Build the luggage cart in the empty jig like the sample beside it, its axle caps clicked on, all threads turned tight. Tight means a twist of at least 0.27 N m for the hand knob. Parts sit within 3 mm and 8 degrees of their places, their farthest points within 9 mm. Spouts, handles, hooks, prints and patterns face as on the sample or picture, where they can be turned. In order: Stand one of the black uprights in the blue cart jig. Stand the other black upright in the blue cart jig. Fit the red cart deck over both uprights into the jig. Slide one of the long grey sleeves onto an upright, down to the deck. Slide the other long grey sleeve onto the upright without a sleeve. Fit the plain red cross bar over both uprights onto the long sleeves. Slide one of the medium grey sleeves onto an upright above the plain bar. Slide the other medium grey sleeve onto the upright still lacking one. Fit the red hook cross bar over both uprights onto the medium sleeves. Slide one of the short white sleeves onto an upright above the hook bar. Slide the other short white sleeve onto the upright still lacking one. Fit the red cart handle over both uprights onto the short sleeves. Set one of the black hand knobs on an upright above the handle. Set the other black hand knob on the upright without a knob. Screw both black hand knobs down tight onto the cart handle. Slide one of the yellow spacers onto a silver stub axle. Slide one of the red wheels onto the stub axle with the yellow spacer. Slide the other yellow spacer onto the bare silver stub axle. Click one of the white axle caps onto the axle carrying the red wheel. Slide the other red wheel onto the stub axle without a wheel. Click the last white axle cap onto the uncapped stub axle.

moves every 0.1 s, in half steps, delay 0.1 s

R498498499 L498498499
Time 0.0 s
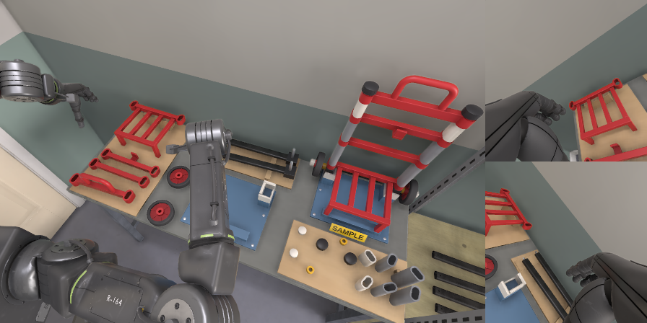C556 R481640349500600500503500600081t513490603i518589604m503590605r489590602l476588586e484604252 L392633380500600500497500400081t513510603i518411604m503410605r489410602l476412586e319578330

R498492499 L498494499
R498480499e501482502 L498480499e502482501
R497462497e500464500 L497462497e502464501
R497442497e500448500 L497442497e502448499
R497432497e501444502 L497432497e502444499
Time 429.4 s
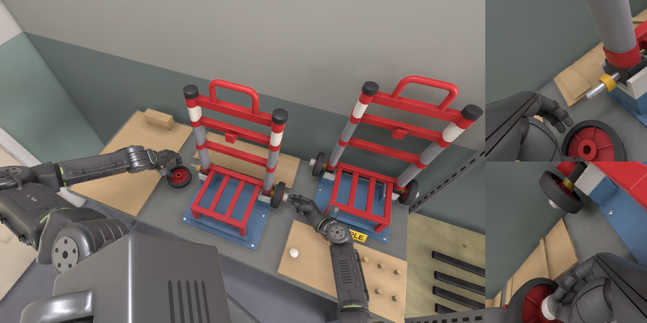C556 R542706347410504543536560571000t513534602i519546604m505547603r492534552l482533547e562677238 L437707379513599495463500407039t512486604i520435606m505435605r492467555l482467550e369633317

R488498501t500502499i500499500m500499500r500501500l500501500e503498503
R480498503t500504499i500498500r500500501e501498504
R473498507t500505498i500498499m500498499r500500501e498498507
R467498509t500506498i500497499m500498499r500500499e494500510
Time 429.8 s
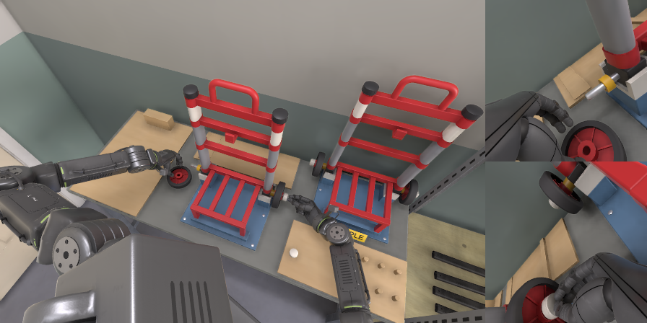C556 R542706347410504543537560571000t513534602i519545604m505546603r492534552l482534547e563676238 L438707379513599495463500407039t512486604i520435606m505435605r492467555l482467550e369633317

R464498512t501508498i499496499m500497499
R460498513t501508497l500500499
R458500513t501510496i499495498m499498499
R457500516t501511496i499494498m499497499
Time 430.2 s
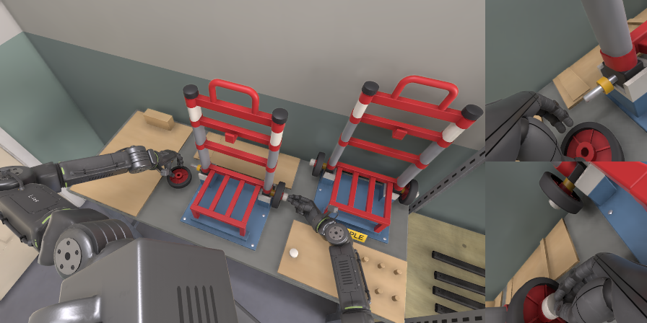C556 R541706347410504544537560570000t513535602i519545604m505543603r492535551l482534547e563676238 L438707379513599495463500407039t512486604i520435606m505435605r492467555l482467550e369633317

Rt501513496i499493498r500500499
Rt501513495m500497499
Rt502515494i499492497l500500499
Rt502516493i498491496m500497498
Rt502518492m500496498r500501499
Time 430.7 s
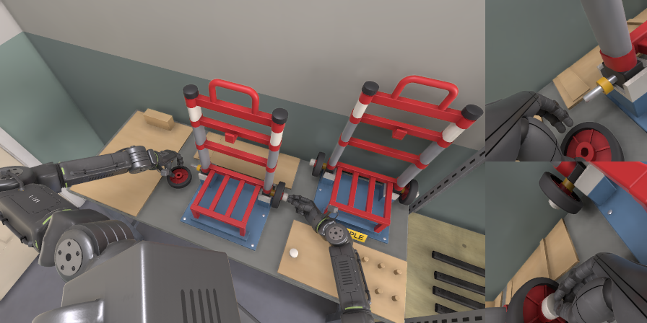C556 R541706347410504544537560570000t514535602i520545604m505541602r492534550l482534546e563676238 L438707379513599495463500407039t512486604i520435606m505435605r492467555l482467550e369633317

R457500516
R464500512t502519491i498490496m500496498
R473500507t503520491i498489496r500500499l500500499
R481500505t503521489i498488495m499495497
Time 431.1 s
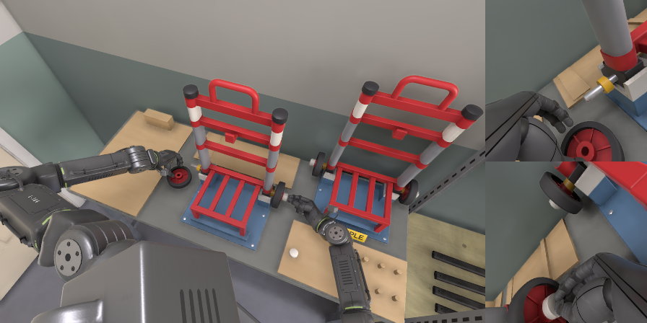C556 R541706347410504544537560571000t513535602i519545604m505540601r492535549l482534545e563676238 L438707379513599495463500407039t512486604i520435606m505435605r492467555l482467550e369633317

R490500501t503523489i498488495
R494500500t504524488i498488495m499494497
R499502498
R499502496t505522488i499488494m501494497r500501499l501501499
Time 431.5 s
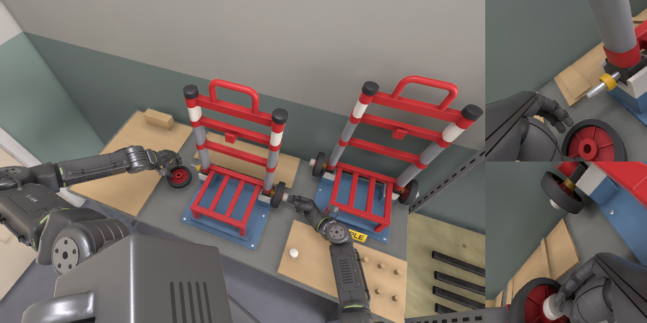C556 R542706347410504543537560571000t511539601i516543604m502539601r492535549l482534544e563676238 L437707379513599495463500407039t512486604i520435606m505435605r492467555l482467550e368633317

R501502496t506522487i501487493m502494496
Rt501494503i503501501m502506504r500498507l501498506
Rt500496503i500500501m501504503
Rt502509496i500493497m501498499r500499504l500499504
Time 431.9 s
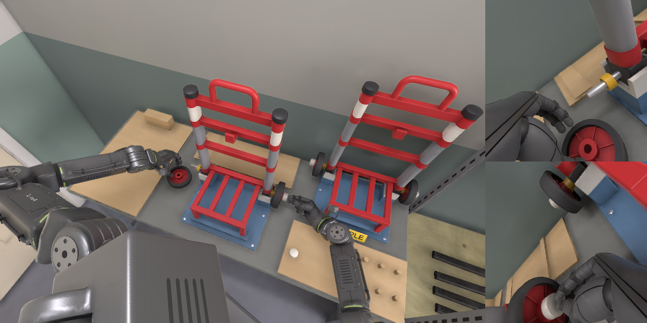C556 R542706347410504543536560571000t513539602i519545605m504541603r492534552l483533547e563676238 L437707379513599495463500407039t512486604i520435606m505435605r492467555l482467550e369633317

Rt503524486i497485492m500489493r500501498l500501499
Rt503526484i496484492m499488493r500500497l501500498
Rt502516492i497489495m500493497r500500498l501500498
Rt501507497i500493498m500498500r500500498l500500498
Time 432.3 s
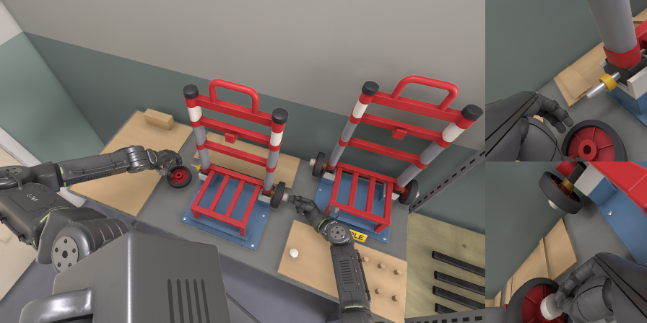C556 R542706347410505543537560571000t513542601i519544605m504539602r492534552l483533548e563676238 L437707379513599495463500407039t512486604i520435606m505435605r492467555l482467550e369633317

Rt499498500i501498500m500503502r500500498l500500498
Rt499496500i501500500m500505502 L501504498
Rt499487502i501508501m500513503r500500502l500500501 L501516498e504516501
R502500499t498477502i501517501m500521503r500499503l500499502 L505530497e507522504
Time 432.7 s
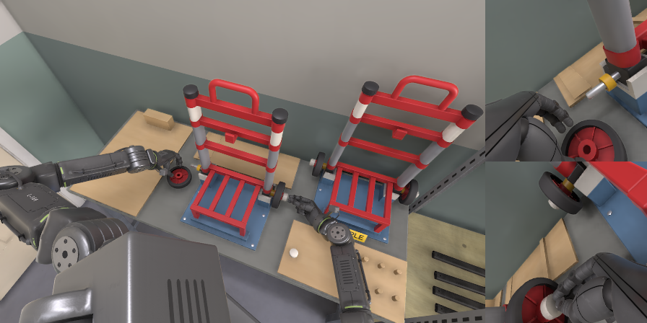C556 R542706347410505543537560571000t513537602i520546606m504544604r492534551l482533546e563676237 L437708379513599495463500407039t512486604i520435606m505435605r492467555l482467550e369633317

R502500499501498502500t498476501i501519500m500521501r499501504l500501503 L505542495e513526509
Rt499484500i500513499r499501503l500500503 L507544494e513522511
Rt500493500r500500502 L505538495
L505526497
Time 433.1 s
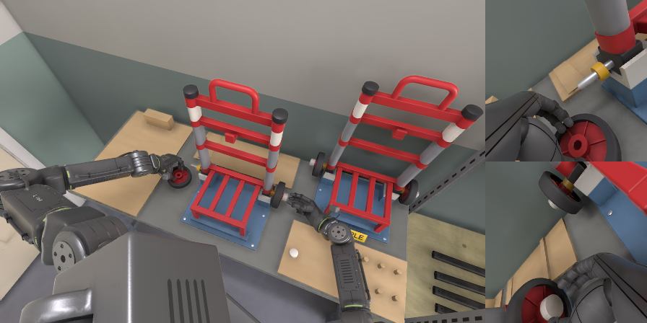C556 R542706347409504542536561571037t511514604i521564606m504564605r491534555l482533549e563676238 L438715379513599495463500407039t512486604i520435606m505435605r492467555l482467550e371637318

R501500498i499500500r500500501
Rm501500500
Rt501501501
hold
